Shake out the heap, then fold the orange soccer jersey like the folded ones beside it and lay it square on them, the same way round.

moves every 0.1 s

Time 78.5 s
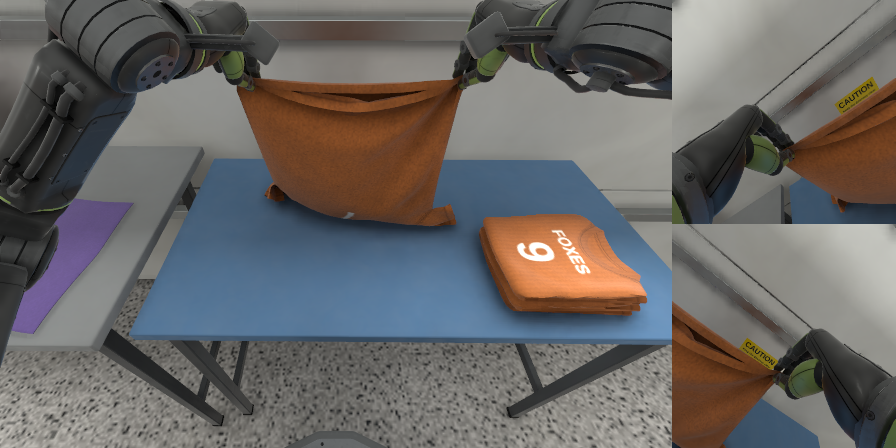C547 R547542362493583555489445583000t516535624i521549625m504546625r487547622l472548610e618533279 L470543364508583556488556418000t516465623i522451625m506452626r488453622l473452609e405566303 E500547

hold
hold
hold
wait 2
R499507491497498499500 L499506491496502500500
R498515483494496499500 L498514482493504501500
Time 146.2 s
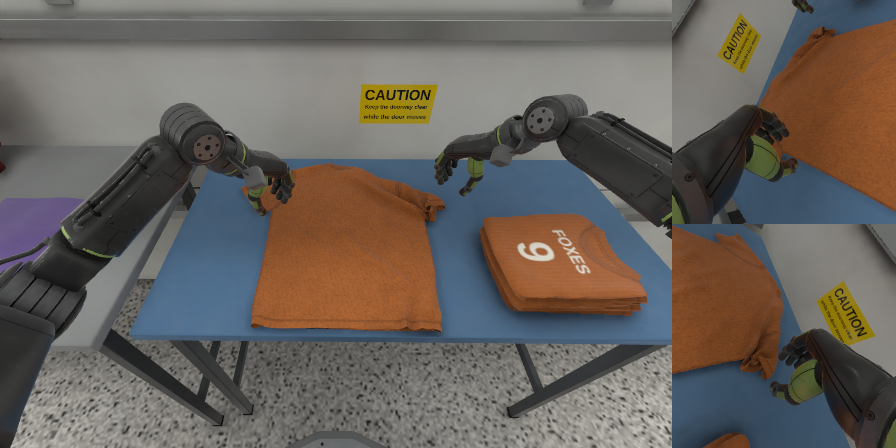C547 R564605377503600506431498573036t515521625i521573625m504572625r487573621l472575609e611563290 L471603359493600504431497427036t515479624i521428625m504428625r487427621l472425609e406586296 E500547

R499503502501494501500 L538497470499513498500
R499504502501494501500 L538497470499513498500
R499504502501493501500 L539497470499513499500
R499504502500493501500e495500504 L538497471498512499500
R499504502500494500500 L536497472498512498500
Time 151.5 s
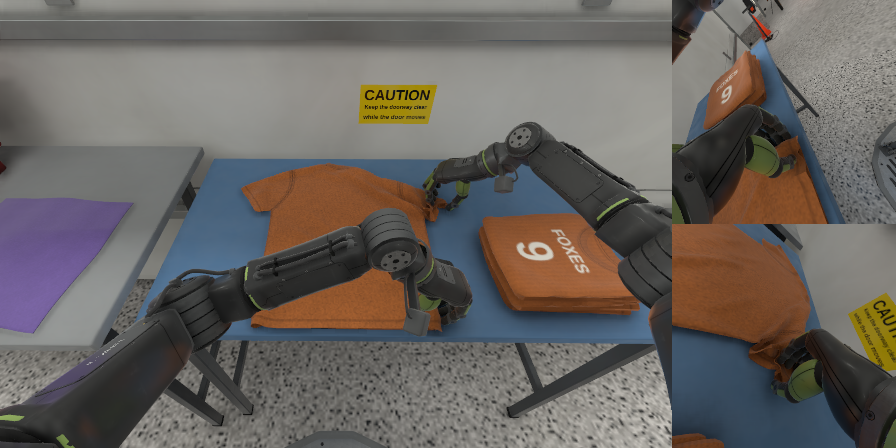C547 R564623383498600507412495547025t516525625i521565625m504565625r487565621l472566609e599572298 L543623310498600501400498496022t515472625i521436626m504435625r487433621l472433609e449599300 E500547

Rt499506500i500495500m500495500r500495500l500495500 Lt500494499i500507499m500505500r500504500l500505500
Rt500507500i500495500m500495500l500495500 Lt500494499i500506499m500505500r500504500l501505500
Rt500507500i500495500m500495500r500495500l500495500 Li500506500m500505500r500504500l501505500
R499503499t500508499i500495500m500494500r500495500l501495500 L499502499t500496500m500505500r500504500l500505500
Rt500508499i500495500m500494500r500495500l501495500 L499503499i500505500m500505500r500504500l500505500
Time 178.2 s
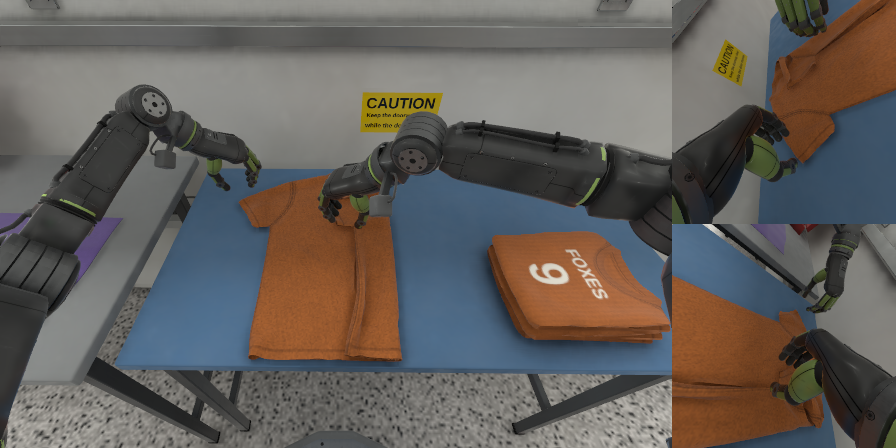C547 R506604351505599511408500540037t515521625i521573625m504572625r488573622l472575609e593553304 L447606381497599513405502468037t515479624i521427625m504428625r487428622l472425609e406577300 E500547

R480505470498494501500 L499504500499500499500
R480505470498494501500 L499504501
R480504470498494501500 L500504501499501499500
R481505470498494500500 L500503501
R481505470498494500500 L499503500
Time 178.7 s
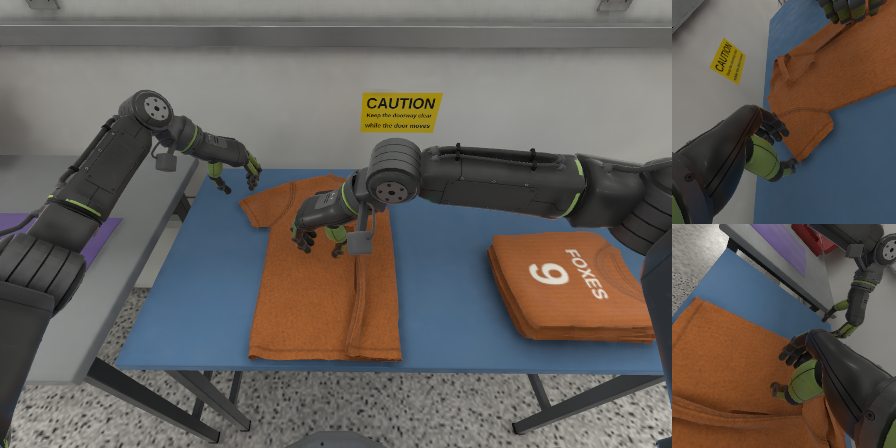C547 R494608334503600507404501529037t515521625i521573625m504572625r488573622l472575609e589555307 L447610382499599512405503469037t515479624i521427625m504428625r487428622l472425609e408577300 E500547

R480504470498494500500e486501506 L500503500500500499500
R481504471498494501500e487502505 L500504500499500499500
R482504471498494501500e486503505 L500504501499500499500
R482504472498494500500 L500504501
R483504473498495500500 L500503500499500499500
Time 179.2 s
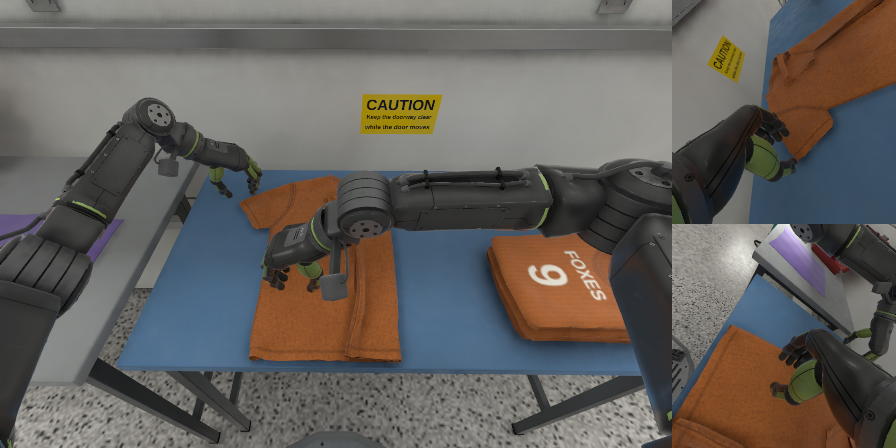C547 R483611318502600504402502518037t515521625i521573625m504572625r488573622l472575609e581557310 L446613383501599510405504469037t515479624i521427625m504428625r487428622l472425609e409578301 E500547

R483503474499495500500 L500502500
R484504475499495500500 L500503500
R485503476498495501500 L500503500499501500500
R486503477498495501500 L500502500
R487503479499496500500 L501502501500500499500
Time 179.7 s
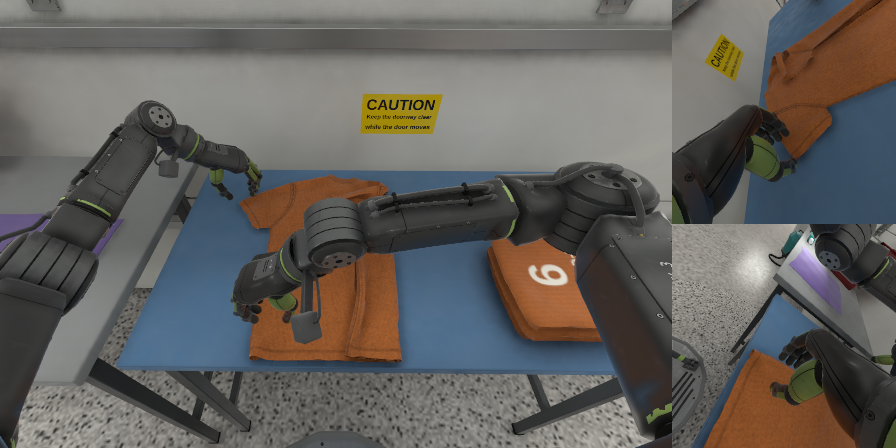C547 R474614305502600501400502508037t515521625i521573625m504572625r488573622l472575609e572560312 L446615383502600509405504470037t515479624i521427625m504428625r487428622l472425609e411578302 E500547

R488503480499496500500 L501502500500500499500
R490502483499497500500 L500501500
R494500490
L501499499
R501499499
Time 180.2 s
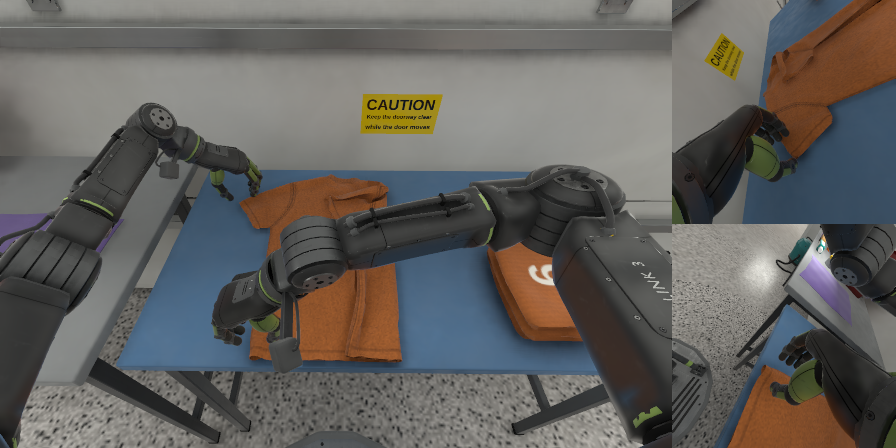C547 R469615299502600500400502504037t515521625i521573625m504572625r488573622l472575609e567561313 L446616384503600508405505470037t515479624i521427625m504428625r487428622l472425609e412578302 E500547

hold
hold
hold
L501498499
R501500500
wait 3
R501502499 L501501499500501500500
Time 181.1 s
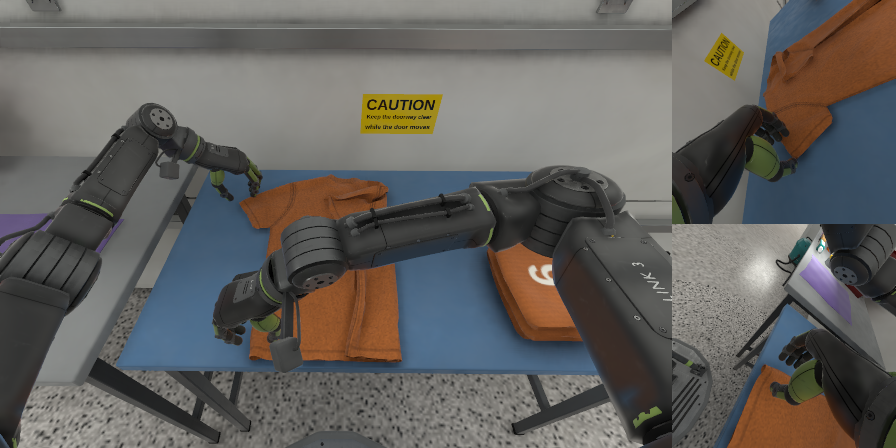C547 R469615299502600500400502504037t515521625i521573625m504572625r488573622l472575609e567562313 L446616384503600508405505470037t515479624i521427625m504428625r487428622l472425609e411578302 E500547

R501506499 L501505500500503500500
R500509499500499501500 L501507500500504500500
R499510499e500503500 L501508500500504500500
R500510499e499502500 L501508501500504500500
R500510498e498507499 L500508501500504500500
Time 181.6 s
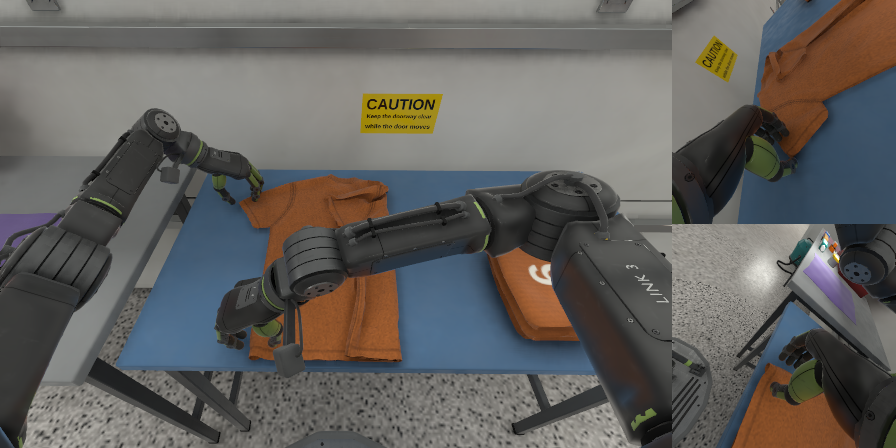C547 R469620299501600500400501504037t515521625i521573625m504572625r488573622l472575609e567563312 L446620384504600508403505476037t515479624i521427625m504428625r487428622l472425609e415578304 E500547

R500509498 L501507501500503501500
R500507499 L501507500500503501500
R500504499
hold
hold
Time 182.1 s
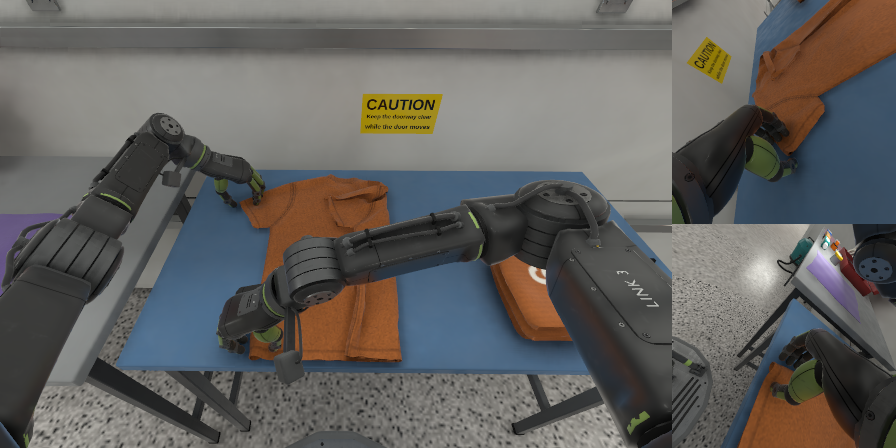C547 R469624299501600500400501503037t515521625i521573625m504572625r488573622l472575609e566567312 L446623385503600508402505480036t515479624i521427625m504428625r487428622l472425609e418577306 E500547

hold
R501499499 L501500499
R501501499 L501501499
R501502499 L501502499
R501503500
hold
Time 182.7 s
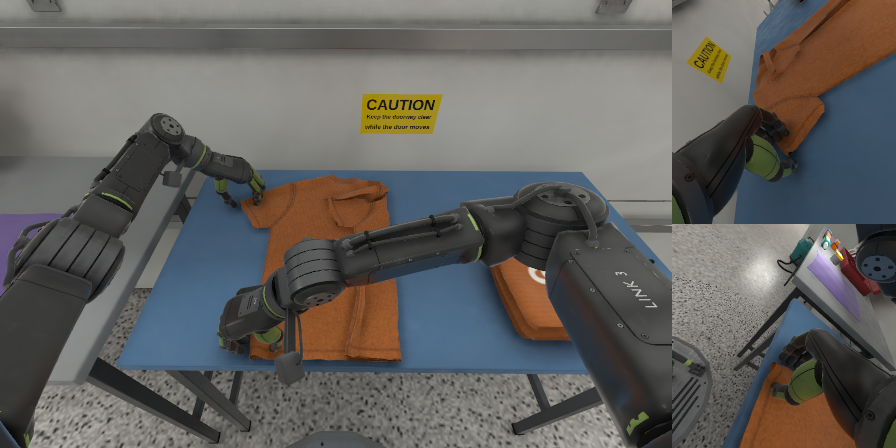C547 R469625299501600500400501503036t515521624i521573625m504572625r488573622l472575609e566567312 L446624385503600508402505480037t515479624i521427625m504428625r487428622l472425609e418577306 E500547

hold
Rt500505500i500496500m500495500r500495500l500495500 Lt500495500i500504500m500504500r500505500l500506500
Lt500496500
Rt500505500i500496500m500495500r500495500l500495500 Li500504500m500504500r500505500l500506500
Rt500505500i500496500m500495500r500495500l500495500 Lt500495500i500504500m500504500r500505500l500505500
R501502499t500505500i500496500m500495500r500495500l500495500 Li500504500m500504500r500505500l500505500
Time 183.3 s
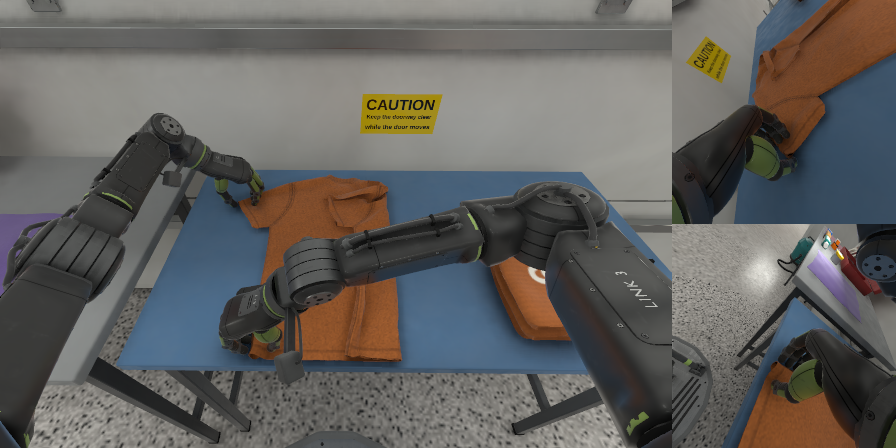C547 R469625299502600500400502504027t515525625i521568625m504566625r488567622l472569609e566567312 L446624386503600508402504480030t515477624i521432625m504433625r487433622l472432609e418576306 E500547

Rt500505500i500496500m500495500r500495500l500495500 Lt500495500i500504500m500504500r500505500l500505500
Rt500505500i500496500m500495500r500495500l500495500 L501503498t500495500i500504500m500504500r500505500l500505500
Rt500506500i500496500m500495500r500495500l500495500 Lt500494500i500504500m500504500r500505500l500504500
Rt500506500i500496500m500495500r500495500l500495500 L501503499i500505500m500504500r500505500l500504500
Rt500506500i500496500m500495500r500495500l501495500 Lt501493499i500505500m500504500r500505500l500504500
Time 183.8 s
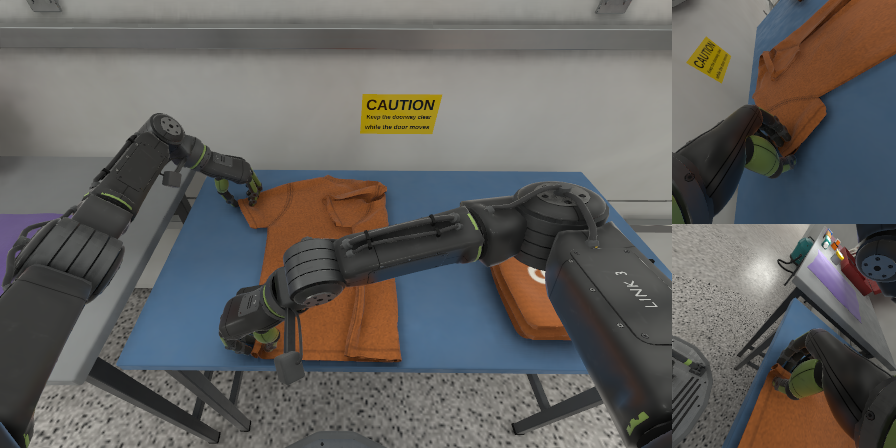C547 R469624299502600500400502503014t514531625i521562625m504559625r488559622l472561609e566567313 L446623386503600508402504480020t514473625i521438625m504439625r487441622l472440609e418576306 E500547

Rt501507499i500495500m500495500r500495500l501495500 Lt501493499i500505500m500504500r500505500l500504500
R500502500t501507499i500495500m500495500r500495500l500495500 Lt501493500i500505500m500504500r500505500l500505500
Rt501507500i500495500m500494500r500495500l500495500 L500502498i500505500m500505500r500505500l500505500
Rt500505500i500495500m500494500r500495500l500495500 Lt500496500i500506500m500505500r500506500l501505500
Ri500495500m500494499r500494500l500495500 L499503498t500494500i500506500m500505500r500506500l501505500
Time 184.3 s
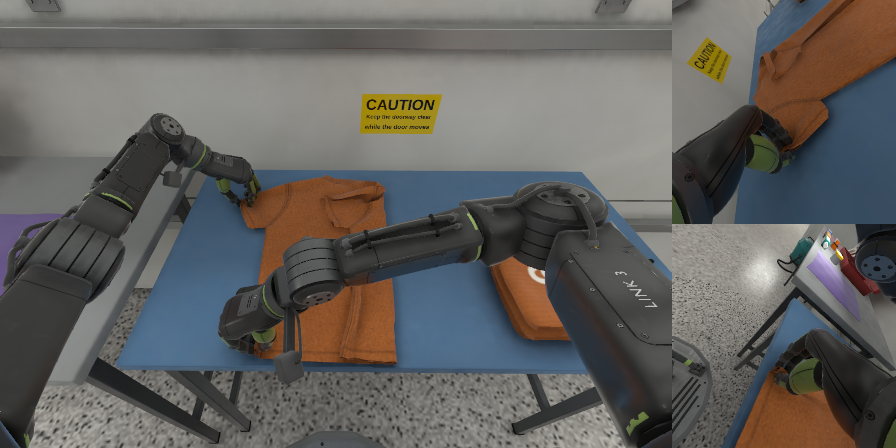C547 R468624299501600500400501503002t515537625i521555626m504552626r488551622l472554609e566567312 L446623385504600508402505480007t515466625i521444626m504445625r487449622l472447609e418577306 E500547

Rt500501499i500494500l500495500 Lt500493499i500507499m500505500
Ri500493499 Lt500494500i500507499m500505500l500503500
Rt500503499m501498499 Lt500493500i500504499m500506500
Rt502519494i499491496m501494497 Lt501495499m500503499
Rt504533486i498485493m501491495 Lt502482493i498511496m501506497
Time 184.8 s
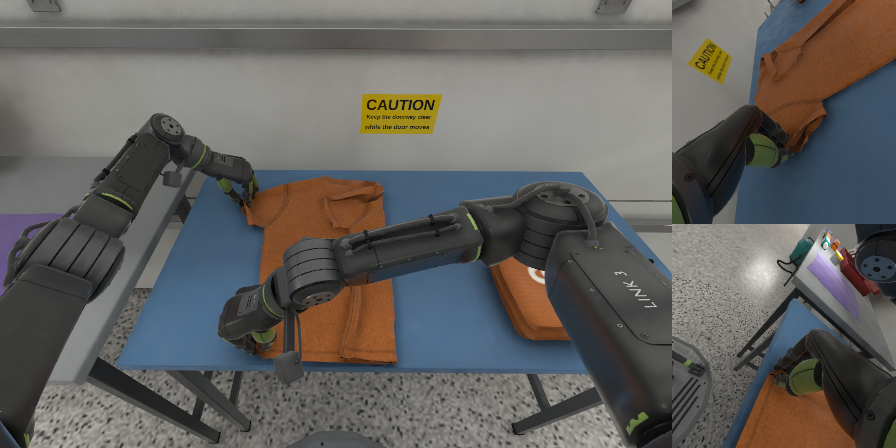C547 R468624299501600500400501503000t515535625i521550626m504550626r488547622l472549609e566567312 L446623386504600508402505480000t514462626i522448626m503449627r487453622l472451609e418577306 E500547

Rt506543478i498480489m501488493 Lt504468485i497519492m501511494
Rt506543477i498480489m502487493 Lt506458477i497525488m502514493
Lm502513493
L500503499t506459477
Ri498477489 Lt506459477
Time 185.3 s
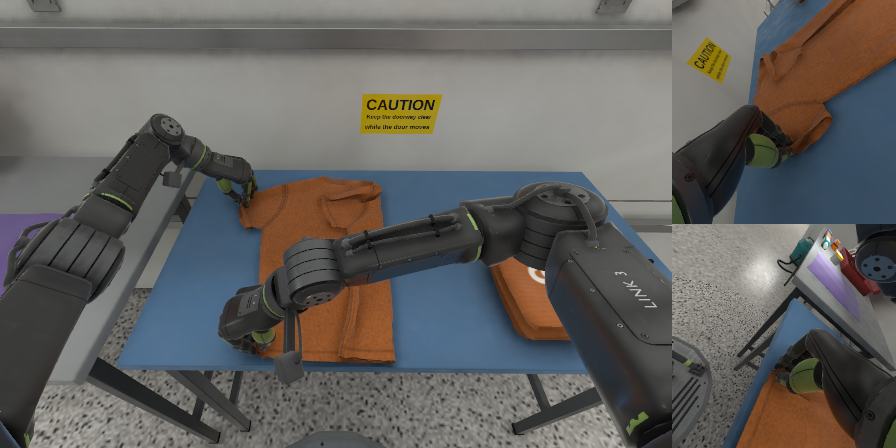C547 R468624299501600500400501503000t514539625i521552626m502550626r488547622l472549609e566567312 L446624386504600508402505480000t514460625i522451625m502452625r487453622l472451609e418577306 E500547

Lm503512494
R501503500
Rt507540478i497477489m503486493
Lm501513493
R501502499 L500504498
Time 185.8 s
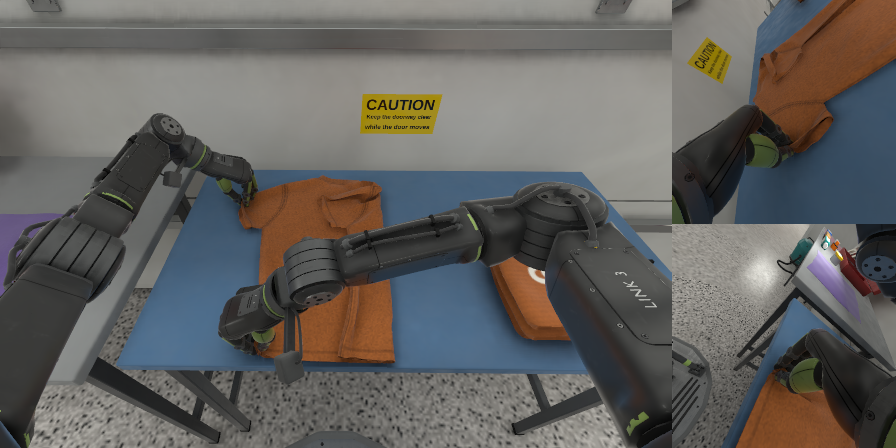C547 R468624299501600500400501503000t514539625i522551626m504550627r488547622l472549609e566567312 L446624386503600508402505480000t515460625i522451625m505451626r487453622l472451609e418576306 E500547

Rm501486492
L500503498
hold
Rt506541478
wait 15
R502501500 L505497499500501500500
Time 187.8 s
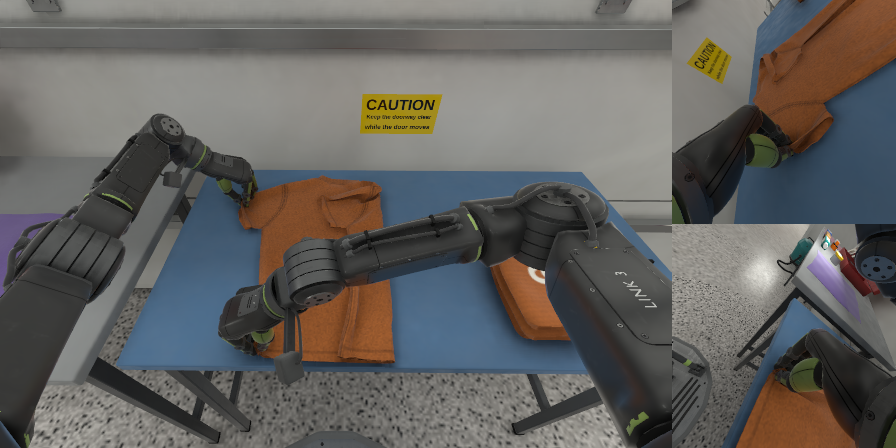C547 R468624299501600500400501503000t514540625i522552626m503550627r488547622l472549609e566567312 L446624386504600508402505480000t515460625i521452625m503452626r487453622l472451609e418577306 E500547

R504499500 L510491499501501501500
R505496499 L514484499502502501500
R506494499 L515480498502502501500
R505493499500501501500 L517477498502502501500
R505493499 L518478499502502501500
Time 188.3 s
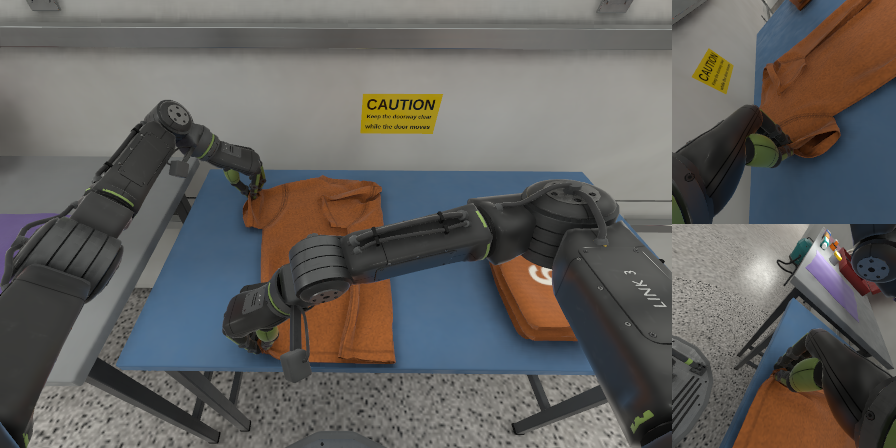C547 R470623299501600500400501504000t514540625i522552626m503550627r488547622l472549609e568566312 L453616385502599511401504483000t515459625i521452625m503451626r487453622l472451609e418576306 E500547

R505493499 L518479499503503501500
R506493499 L518480499
R506493499 L518481499502502501500
R506493499 L520481499502503501500
R506493499 L520482499503503501500
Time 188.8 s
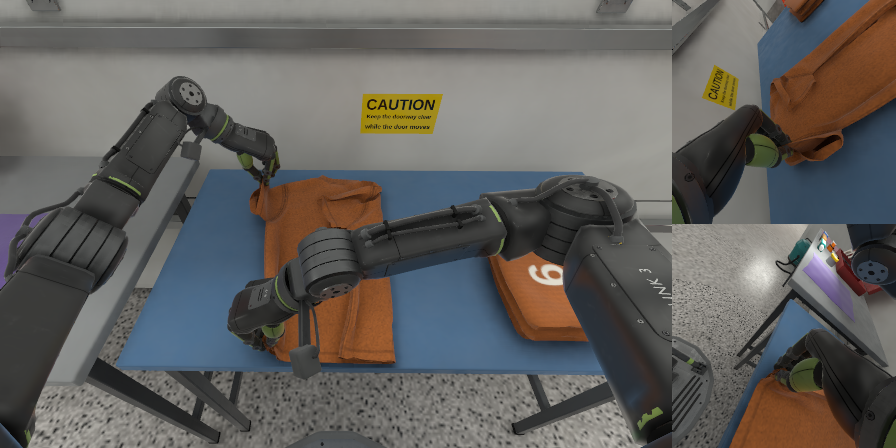C547 R473619299501600500400501504000t514540625i522552626m503550627r488547622l472549609e571564312 L462606385501599515401503488000t515459625i521452625m503451626r487453622l472451609e421573308 E500547

R507493499 L520482499503502502500
R507494499 L520482499502502502500
R507494499 L522484499502502501500
R507496499 L521489500502502501500
R506497499 L520492500502502501500
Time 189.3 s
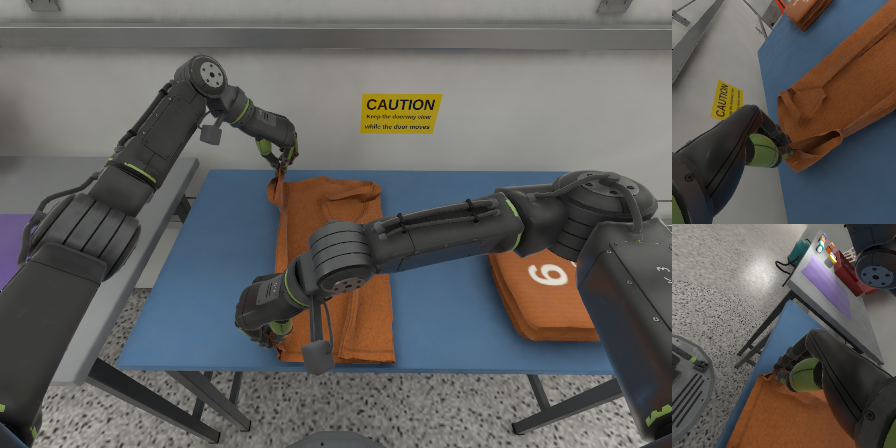C547 R476617299500600500400500504000t514540625i522552626m503550627r488547622l472549609e575562311 L473598385499598519400500492000t515459625i521452625m503451626r487453622l472451609e425570310 E500547

R505498499 L520497499502503501500
R504499499 L521501499503503500500
R503501499 L521504499503502500500
R503502499 L521506499502502500500
R504502499 L521507499502503500500
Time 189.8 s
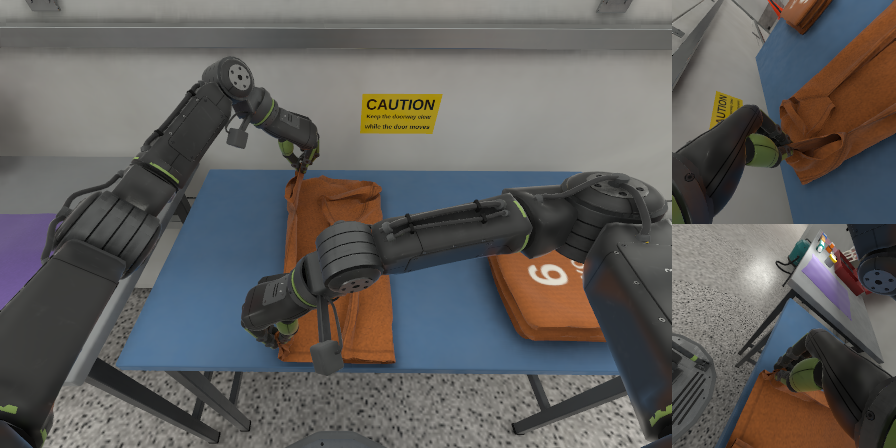C547 R478617299501600500400501504000t514540625i522552626m503550627r488547622l472549609e577562310 L484599386499597523400500497000t515459625i521452625m503451626r487453622l472451609e431571311 E500547

R504502499 L520508499
R503502499 L519509499502502500500
R502502499 L517510499502502500500
R501503499 L516511499502502500500
R501504499 L515513499
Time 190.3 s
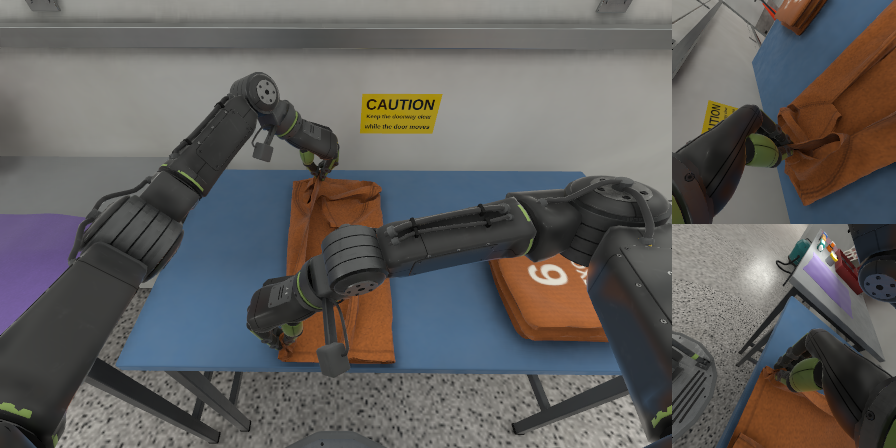C547 R480619299500600500400500504000t514540625i522552626m503550627r488547622l472549609e578563310 L494605386500597526400500501000t515459625i521452625m503451626r487453622l472451609e437573312 E500547

R501504499 L514515499501501500500
R501504499 L513516500502502500500
R501504499 L513516500
R501504499 L511516500502501500500
R501504499 L510515499
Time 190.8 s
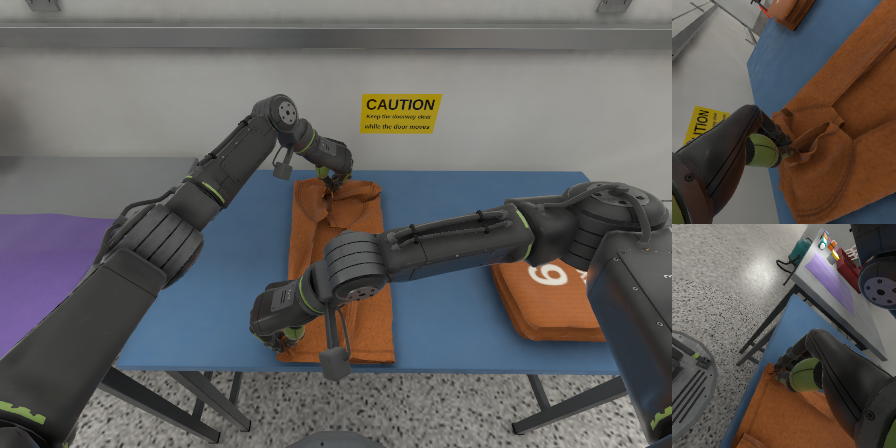C547 R480621298500600500400500504000t514540625i522552626m503550627r488547622l472549609e578565309 L501614386501596528400500503000t515459625i521452625m503451626r487453622l472451609e443576311 E500547

R501503499 L508512499
L505506499
R500500499
hold
hold
L500499499
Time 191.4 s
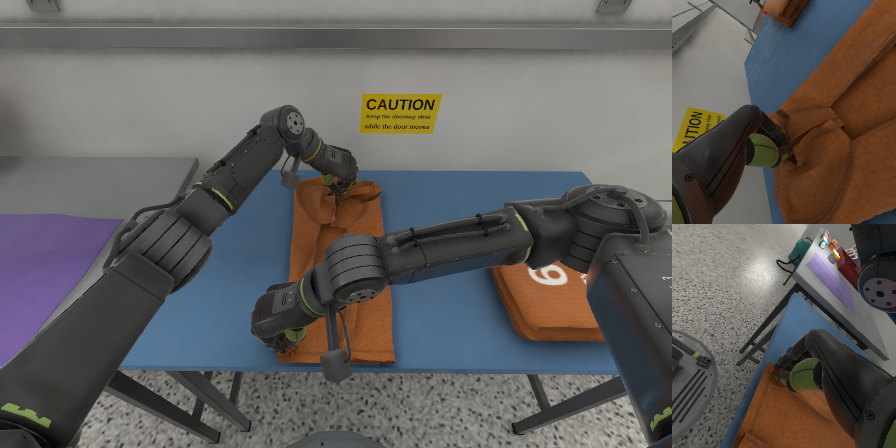C547 R480622298500600500400500504000t514540625i522552626m503550627r488547622l472549609e578566309 L503618387501596529400500503000t515459625i521452625m503451626r487453622l472451609e445577311 E500547

Le499496501
hold
R499499499
hold
hold
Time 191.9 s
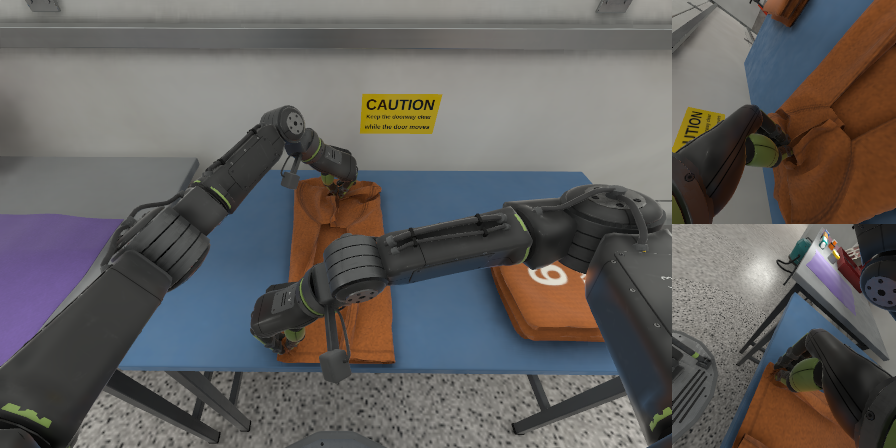C547 R480622298500600500400501504000t514540625i522552626m503550627r488547622l472549609e578566309 L503618387501596529400500503000t515459625i521451625m503451626r487453622l472451609e444577311 E500547

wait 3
L502499499500501500500
R501499499 L505499498
L507499498
R502499499 L507499498501500500500
R502499499 L507499499
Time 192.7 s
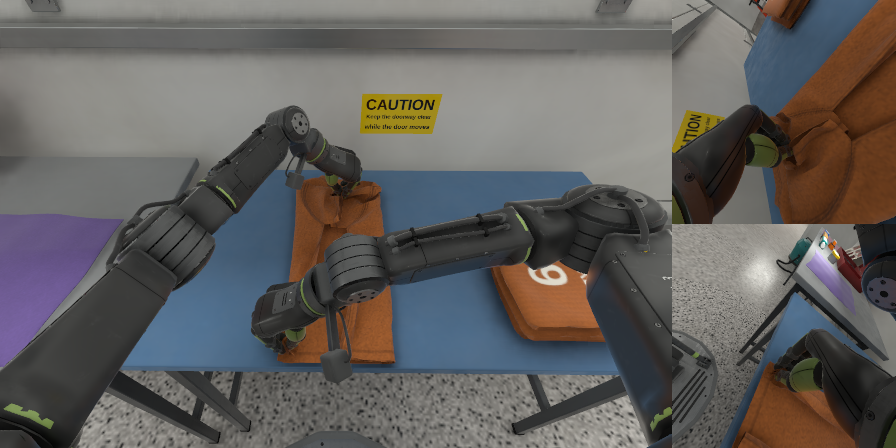C547 R480622298500600500400500504000t514540625i522552626m503550627r488547622l472549609e579566309 L506618386501596529400500504000t515459625i521451625m503451626r487453622l472451609e446576311 E500547

R502499499 L508499498
L508499498
R501499499501500501500 L507499498
R501499499 L506499499
R501499499 L506499499
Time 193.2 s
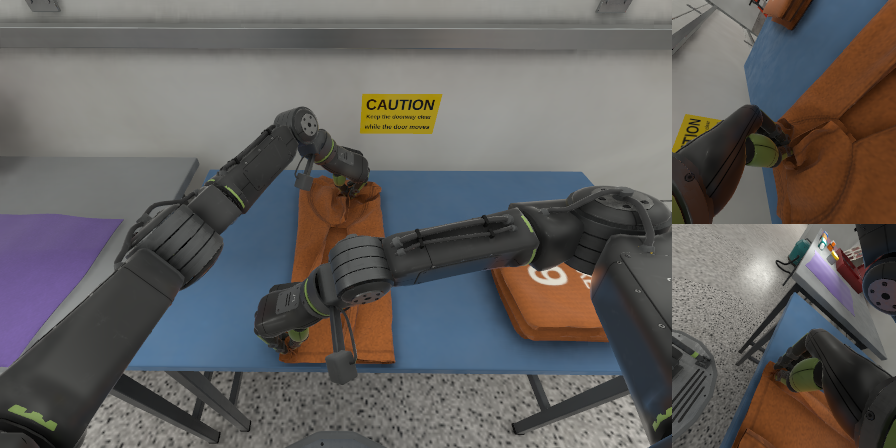C547 R481622298500600500400500504000t514540625i522552626m503550627r488547622l472549609e580566309 L510618386501596529400500504000t515459625i521451625m503451626r487453622l472451609e449576311 E500547

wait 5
L499499499
hold
hold
hold
R501499499t506536481i497480491m502489494r499502500l500502500 L501499498t505465481i497518491m502509494r500497500l499498501
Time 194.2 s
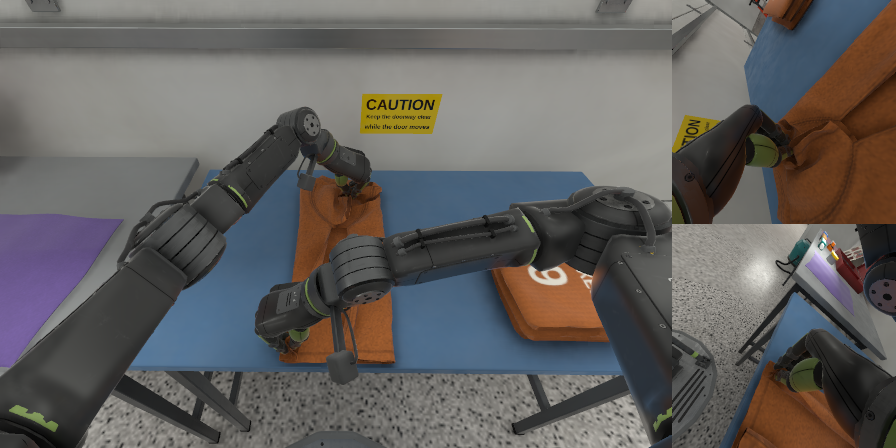C547 R481622298500600500400500504000t514540625i522552626m503550627r488547622l472549609e580566309 L510618386501596529400500504000t515459625i521451625m503451626r487453622l472451609e450576311 E500547

R502499499t503515492i499499498m501503497r500508500l498511501 L502499498t502485492i499503497m501496498r500492500l498490501
R503499499t501491499i499513500m500517499r499524502l499522501 L502499499t500511500i501483502m500479502r498476502l499479501
R503499499t501481500i499519500m499520499r499523500l500520500 L502499499t500520500i500481500m501478500r499477500l500477500
R503499500500500499500t500476501i499519499m499518499r500517500l501513499 L503499499t501525501i499478499m501481499r501483500l501485499
R503499500t500485501i500512499m500509500r501507498l501508499 L503499499t500515500i499487499m501492498r502493498l501493499
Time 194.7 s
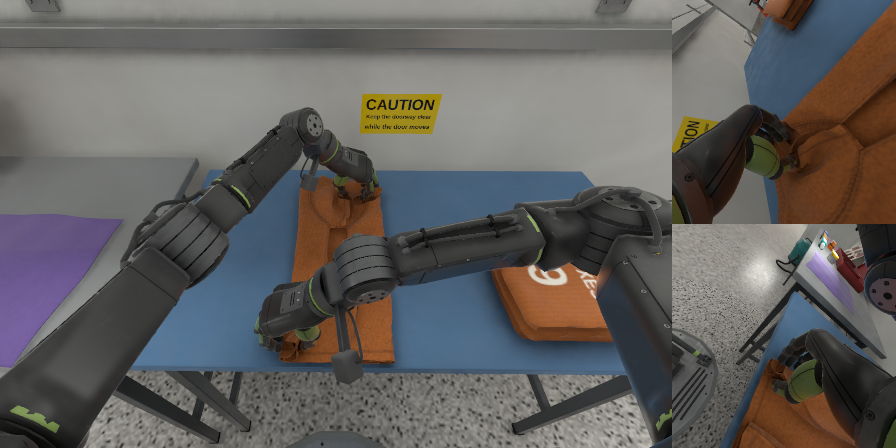C547 R483622299500600500400500504034t515522624i521571626m504571625r487572622l472571609e581566308 L512619386501596529400500504034t515478624i521430625m504428625r487428622l471427610e451575311 E500547

R503499499t500495500i500504499 L502499499t500505500i499494500m500498499l501497499
Ri500499500l501503500 L502499498
R502499499t500501500 L503499498t500499500i500501500e500497500
R503499499t500501500m500499500 L503499498e500495502
R503499499 L502499499e501495501
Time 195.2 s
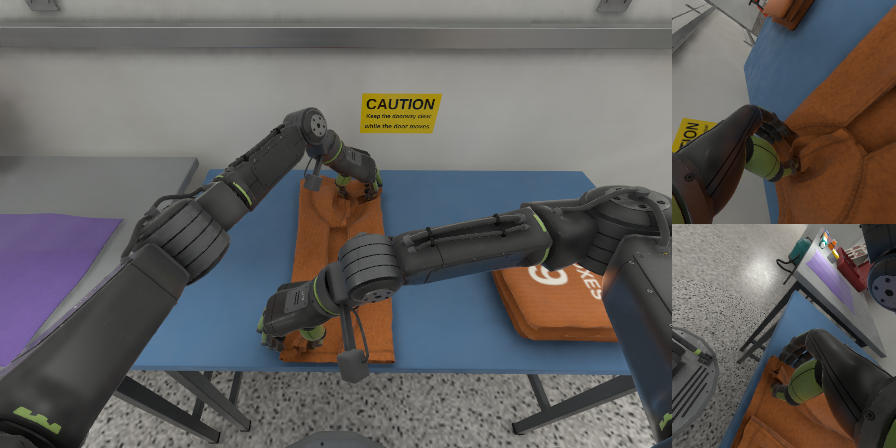C547 R485622298500600500400500504036t515521624i521572625m504573625r488573621l473575609e583565308 L513618386501596529400500504037t515479624i521427625m504427625r488427621l472425609e452574311 E500547

R502499499 L502499499e502496501
R502499499 L502499499e502496500
R503499499 L502499499r500504500l500504500e502497499
Lt500495500i500502500m500501500r500505500l500505500e502498499
Lt500491499i500504500m500502500
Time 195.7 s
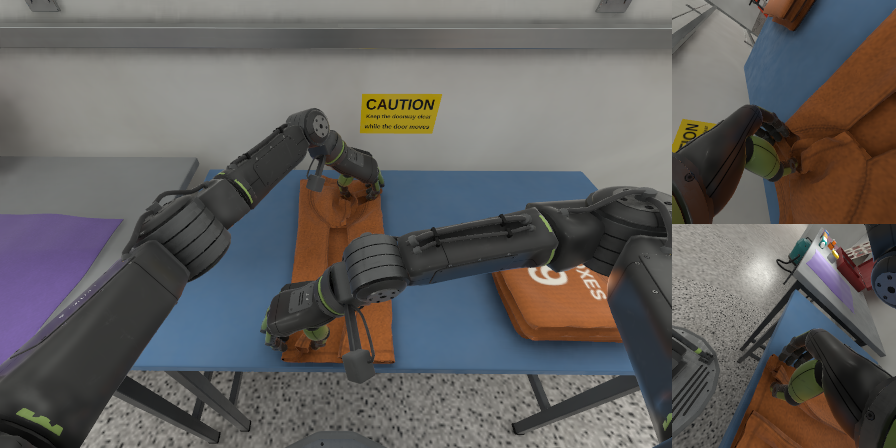C547 R486622298500600500400500504036t515521624i521572625m504572625r488573621l473575609e584565307 L514619386501596529400500504034t515477624i521428625m504428625r488431621l472429609e452573312 E500547

hold
Lt500496499i500503500m500502500r500503500l500503500
Lm500502500r500503500l500503500
Lt500501501r500503500l500503500
R500499499 L500496499t500502501
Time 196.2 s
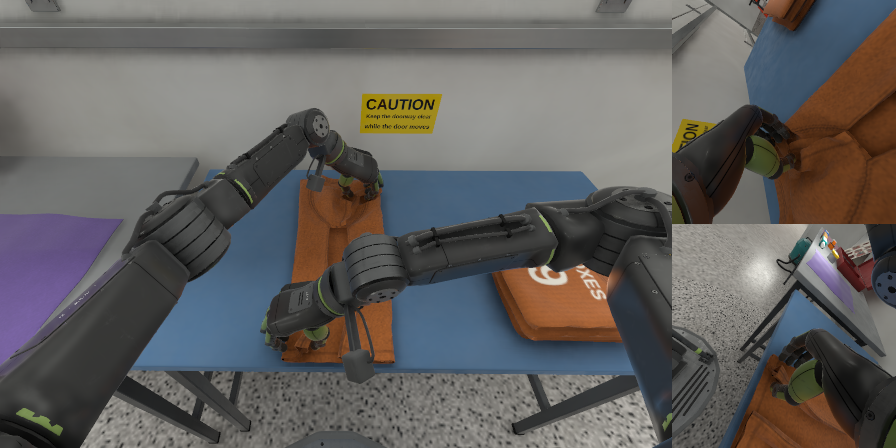C547 R486622298500600500400500504036t515521624i521572625m504572625r488573621l473575609e584565307 L514619386501596529400500504025t515471624i521432625m504431625r488435621l472433609e452573312 E500547

R502498498 L499492499m500501500r500502500l500502500
R504497498 L499488498
R505496498 L499487498500499499500
R506497498499499500500 L499486498t500506500i500496500m500496500r500491500l500491500
R508499499 L498486499499498500500
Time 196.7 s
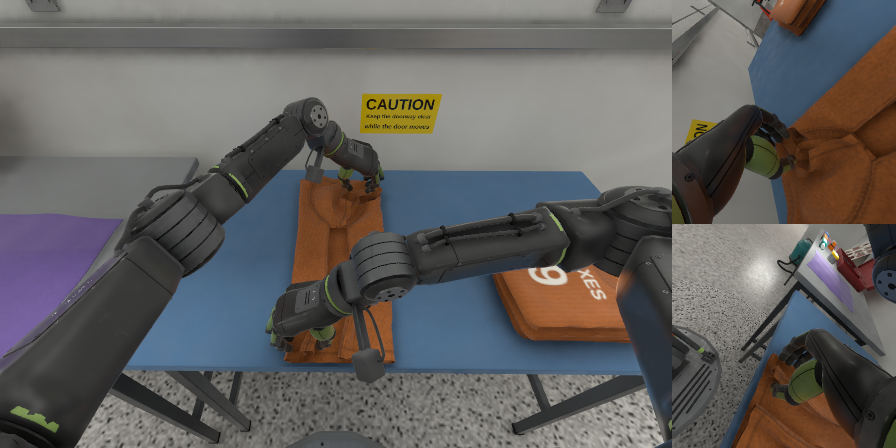C547 R489621298500600500400500504036t515521624i521572625m504572625r488573621l473575609e586564307 L514613386502596529400501503030t515475624i521430625m504430625r488432621l472430609e450571312 E500547

R506500500500500500500 L499488499
R503500499
hold
hold
R501494499 L495496499499497500500
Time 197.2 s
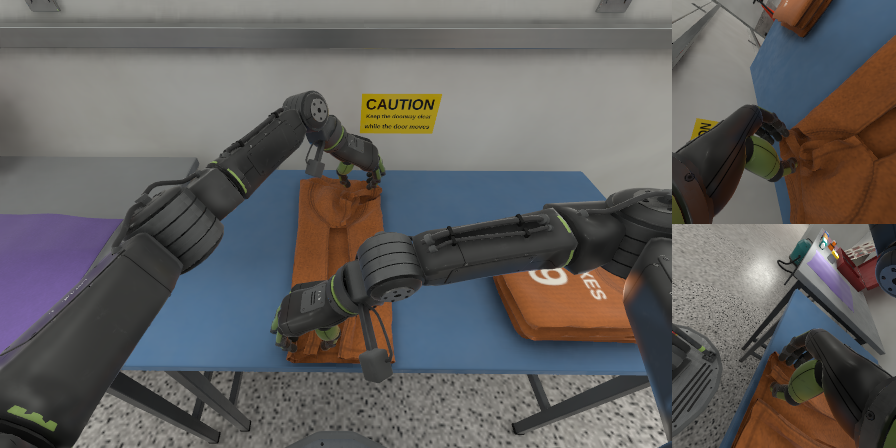C547 R490621298500600500400500504036t515521624i521572625m504572625r488573621l473575609e588564306 L514611386501596528400500502036t515478624i521428625m504427625r488427621l472425609e450570313 E500547

R503489499500501500500 L490492498498494499500
R504485500501502500500 L487489497498492499500
R504484500 L486489497497491499500
R505485500500502500500 L485488498497490498500
R506488500500502500500 L484487498497490498500
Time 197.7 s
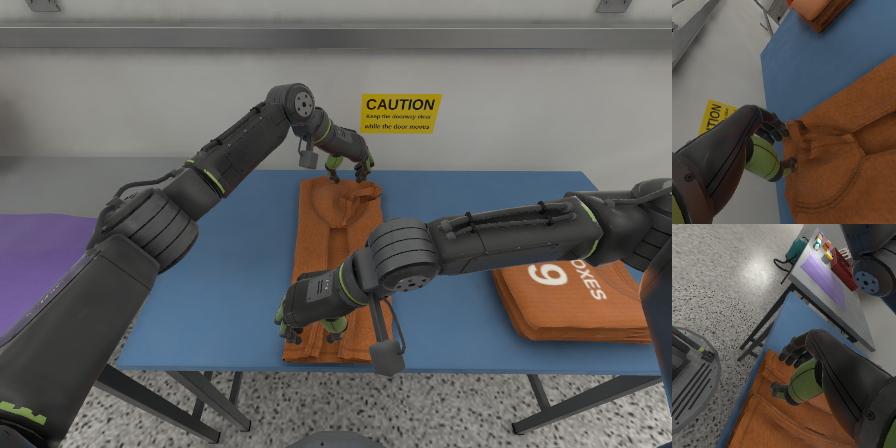C547 R493613298500600500400500507036t515521624i521572625m504572625r488573621l473575609e591560305 L507605385499597523401502485036t515478624i521428625m504427625r488427621l472425609e442570313 E500547

R507490502500503500500 L483488498497489498500
R508492506500504500500 L483488498497489498500
R510493511500506500500 L483489498497489498500
R512494515500507500500 L484491499497490498500
R513494520500508501500 L485493499497490497500
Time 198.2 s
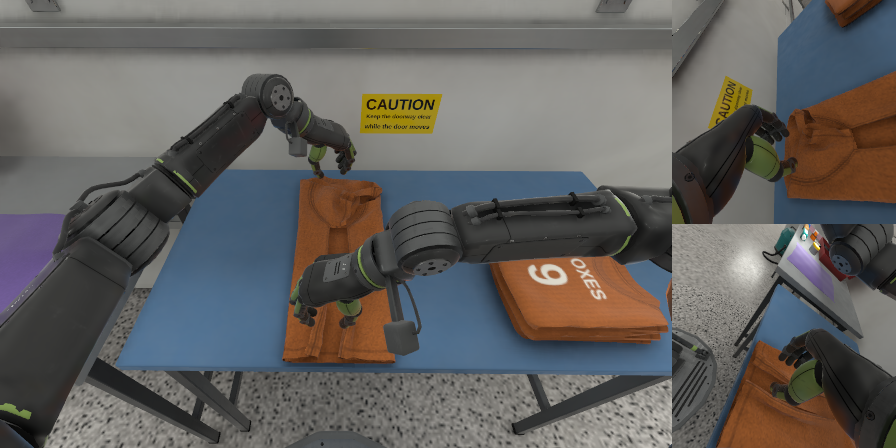C547 R498610304499600500401499517036t515521624i521572625m504572625r488573621l473575609e597558302 L498600385499598517406505465036t515478624i521428625m504427625r488427621l472425609e433570312 E500547

R514494524500509501500 L485495499497490498500
R515494527500511501500 L486497499497490498500
R517495530500512501500 L487499499497490498500
R518495533499512501500e510494492 L486500499498490498500
R518495536499513501500 L486500499498490498500
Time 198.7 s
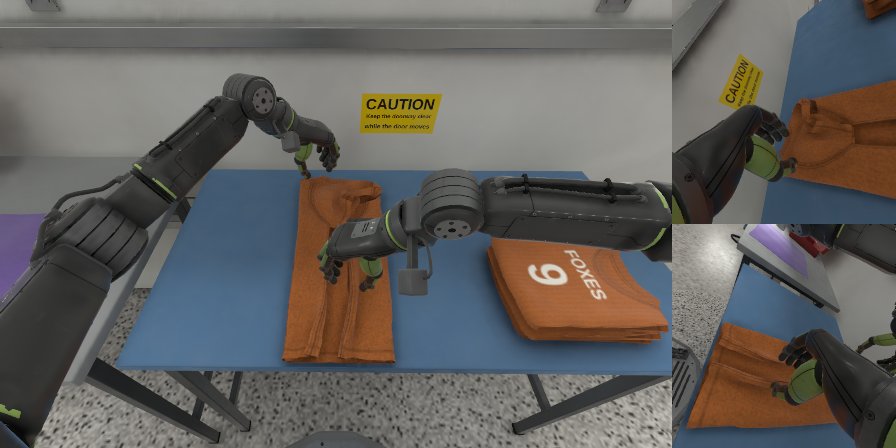C547 R507607321497600499407498537036t515521624i521572625m504572625r488573621l473575609e604556297 L490600384500599512415506448036t515478624i521428625m504427625r488427621l472425609e426572310 E500547

R518495538500514501500 L486500499498490498500
R519495540501514501500 L487499500498489497500e489499497
R520495540501514501500 L487500500498489497500
R520496540500514501500 L487500499498490498500
R519496540500515501500 L486502499498490498500
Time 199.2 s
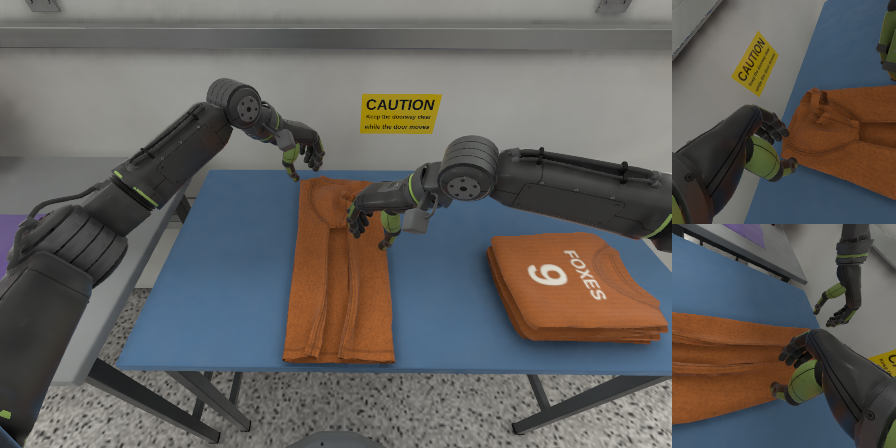C547 R518605343495600500421496561036t515521624i521572625m504572625r488573621l473575609e607556294 L484601384502600508427507432036t515478624i521428625m504427625r488427621l472425609e419573308 E500547

R519496541501515501500 L487501499498490497500
R518496540501514502500 L487500499498490497500
R517496538501513502500e497498503 L488500499499491498500
R517496536501513501500e494498505 L488500499499491498500
R517496535501512501500e494498505 L489501499499491498500
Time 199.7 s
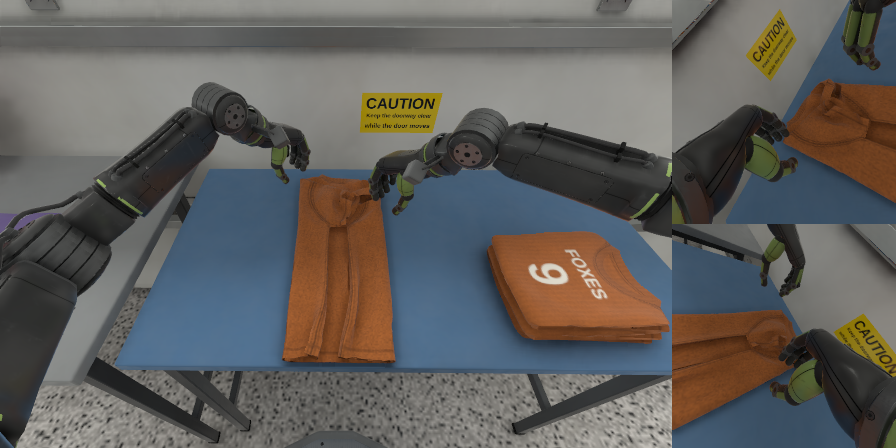C547 R528603364492600502439493579036t515521624i521572625m504572625r488573621l473575609e606555296 L477601384506600506441508420036t515478624i521428625m504427625r488427621l472425609e414575305 E500547

R515496533501511501500 L490499500499492498500
R514497530501511500500 L490502499499492498500
R513496526501510500500 L491499499499493498500
R511497521501508501500 L492500498499494498500
R506498512501505501500
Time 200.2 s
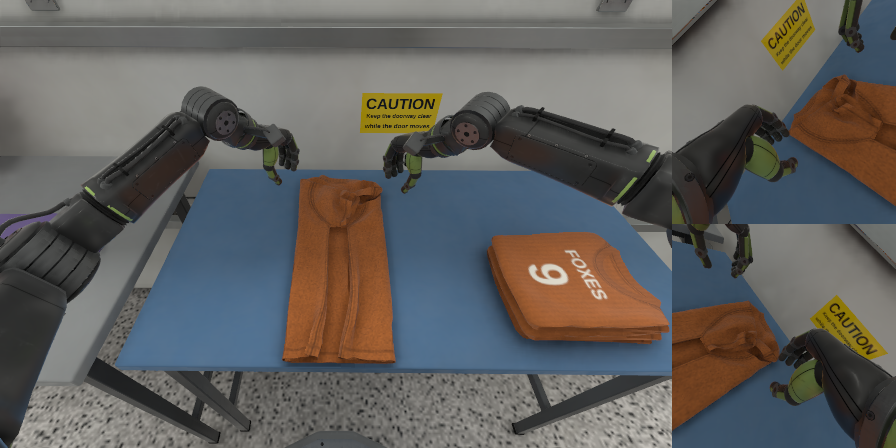C547 R535602379491600504454492588036t515521624i521572625m504572625r488573621l473575609e602555298 L472602384509599505453509412036t515478624i521428625m504427625r488427621l472425609e411576303 E500547

hold
R500498499
hold
hold
hold
R496502504499500499500t500491500i500509500m500509500r500509500l500508500 L503502504499500500500t500504500i500496500m500497500r500497500l501496500
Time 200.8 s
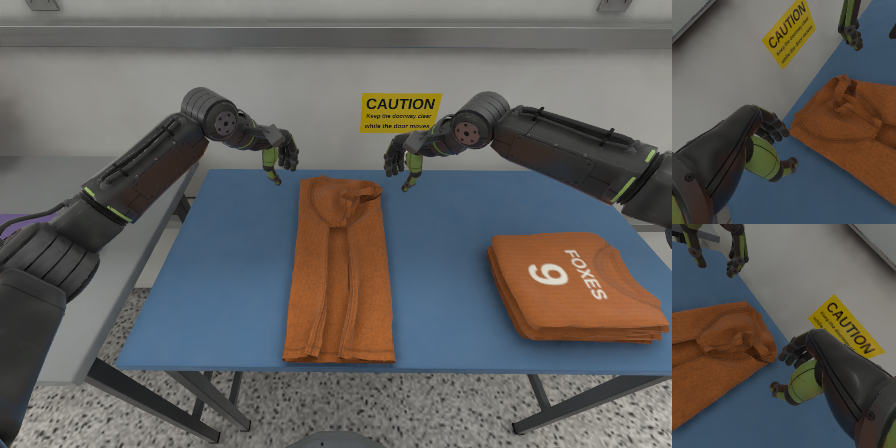C547 R535602379491600505454492588036t515521624i521572625m504572625r488573621l473575609e602555299 L473602385509600505452508412036t515478624i521428625m504427625r488427621l472425609e411576303 E500547

R492505510498500498500 L506505510498499501500
R489507514497500498500l500507500 L509508513498499502500l500497500
R489508516497501498500i500503500 L511509515498500502500
R488508517497501497500 L512509517498500502500
R487509518497500497500 L512509517498499502500
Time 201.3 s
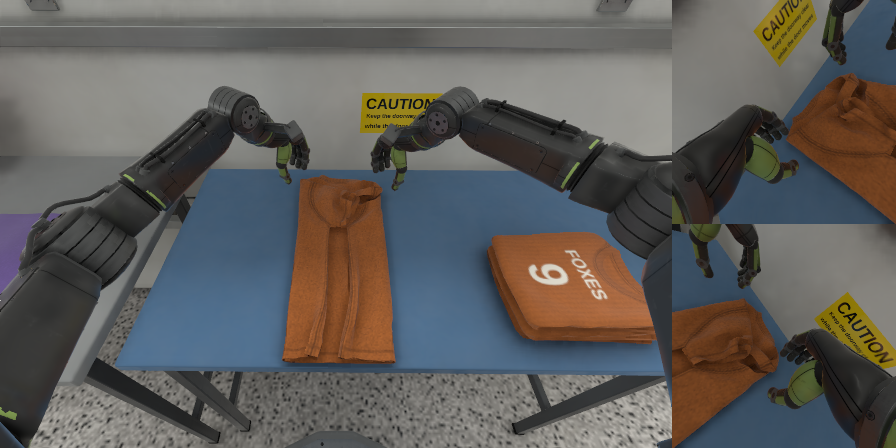C547 R529607388496600499454499589054t515512624i521581625m504581625r488582621l472584610e590556305 L478607393505600500453503412043t515482624i521424625m504425625r488424621l472421609e422574308 E500547

R487509518497500497500 L512509517498499502500
R488510517497501497500 L512510516498499502500
R489510515497501498500 L511511514498499502500
R490510513498500498500 L509511512498500502500
R492509510499500499500 L507510509
